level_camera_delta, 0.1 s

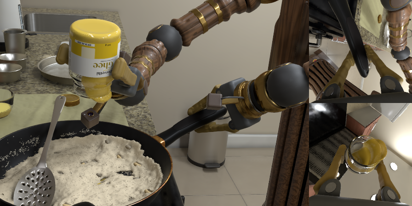R -80 174 600, -23 -47 -85, 95 10 -31, 73. L 112 328 781, -59 57 57, -42 -82 38, 18. Camera 415, 2 36 93, 100 -7 0

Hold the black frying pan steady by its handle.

R500499500500500500490 L500501500499500499482
